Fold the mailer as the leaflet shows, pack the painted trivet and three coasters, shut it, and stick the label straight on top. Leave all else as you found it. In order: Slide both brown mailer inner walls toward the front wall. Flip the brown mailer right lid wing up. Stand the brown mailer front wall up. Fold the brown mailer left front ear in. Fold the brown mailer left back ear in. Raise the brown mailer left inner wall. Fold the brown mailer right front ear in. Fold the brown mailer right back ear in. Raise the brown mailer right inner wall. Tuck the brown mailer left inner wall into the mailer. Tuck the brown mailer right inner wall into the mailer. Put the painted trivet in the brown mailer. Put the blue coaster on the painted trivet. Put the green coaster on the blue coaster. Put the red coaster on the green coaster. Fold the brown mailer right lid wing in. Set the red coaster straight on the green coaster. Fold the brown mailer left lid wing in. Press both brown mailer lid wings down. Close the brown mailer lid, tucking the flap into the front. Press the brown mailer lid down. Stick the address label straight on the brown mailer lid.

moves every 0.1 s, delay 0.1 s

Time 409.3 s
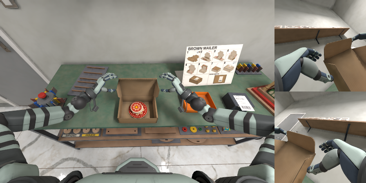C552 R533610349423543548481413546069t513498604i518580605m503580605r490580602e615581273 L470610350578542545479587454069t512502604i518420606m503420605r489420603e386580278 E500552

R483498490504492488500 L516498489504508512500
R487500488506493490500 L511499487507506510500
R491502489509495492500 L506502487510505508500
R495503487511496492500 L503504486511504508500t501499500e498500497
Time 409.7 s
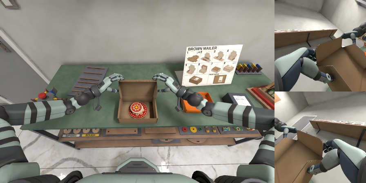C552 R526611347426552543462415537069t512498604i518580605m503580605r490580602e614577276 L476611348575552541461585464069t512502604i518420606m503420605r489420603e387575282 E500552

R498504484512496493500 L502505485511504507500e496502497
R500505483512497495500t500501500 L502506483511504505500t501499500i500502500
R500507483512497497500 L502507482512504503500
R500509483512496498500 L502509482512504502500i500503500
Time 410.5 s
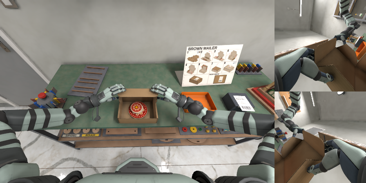C552 R525616335427545552448414502069t513499604i518580605m503580605r490580602e615580274 L477616335574545550449586500069t513501604i517418605m503420605r489420603e386578279 E500552

R499513484512495498500 L501515484512506503500i501504501
R499514485512495497500 L502516485512506504500
R499516486512495496500 L502517485512505504500i502504501
R500516487512495496500 L501518486512505505500i502505501
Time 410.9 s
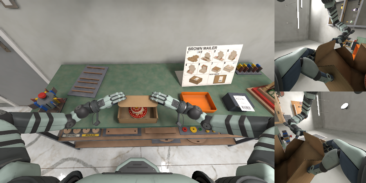C552 R524622328425539554445418482069t512498604i518580605m503580605r490580602e614582275 L478621329577538551446582519069t513501604i517419605m503420605r489420603e387581281 E500552

R500515489511495496500 L501516488511505504500
R500509493507497498500 L501510494507503503500
R500503497t500501501 L501505498t499500500
Li500504500
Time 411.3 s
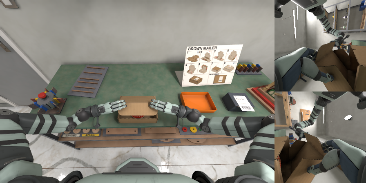C552 R524628324424534555443425467069t512498604i518580605m503580605r490580602e613585277 L478627324578534552444575535069t513501604i518420606m503420605r489420603e389584282 E500552

hold
hold
hold
R499499500
hold
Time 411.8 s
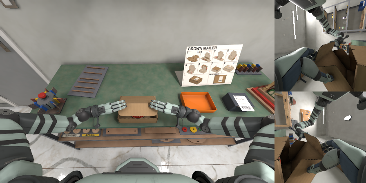C552 R524628324424534555443425467069t513498605i518580605m503580605r490580602e613585277 L478628324578534552444575535069t512502604i518420605m503420605r489420603e389584282 E500552

Rt500501500 Li500503501
Lt500499501
Rt500502499
hold
L497495500t500501500i500501500m500503500r500502500
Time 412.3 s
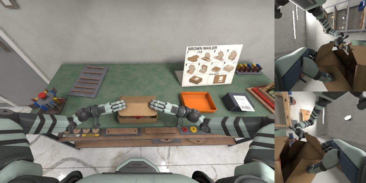C552 R524628324424534555443425467069t513498605i518580605m503580605r490580602e613585277 L478628324578534552444575535069t512502605i518420605m503420605r489420603e389584282 E500552

L489485499t500502500i499500500m500505500r500504500
L488478499495497501500
R499499498 L493476499485493503500t500502500i500499500m500505500r500504500
L500477499478489504500t501487501i500508501m500502500r500504500e485477475
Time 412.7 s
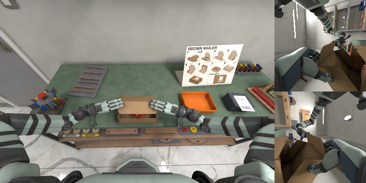C552 R524628324424534555443425467068t512500604i517581605m503580605r490580602e613585277 L474623324577537552443575532068t512503605i517420605m503424605r489423603e385579278 E500552

Ri500499500 L503479499476488505500t500501500i501501500r500500499e486480475
Rt501500501 L504481499476488505500t500498499i500503500m500501500r500502500
Rt501499501 L505483499476488505500t500500498i500501499
L506485500475487505500t500494499i500503500
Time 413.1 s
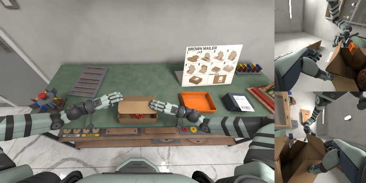C552 R524628324424534555443425467068t512500604i517580605m503580605r490580602e612585277 L475615324565559548435576496063t512500606i518423606m503426606r489425602e379570268 E500552

L507488500475488505500t500498500i500503500
L508490500476488504500t500497500
Ri501498501 L509493500476488504500t500489500i500506500m500503499
L513496500476488505500t500500499i500500499m500500499
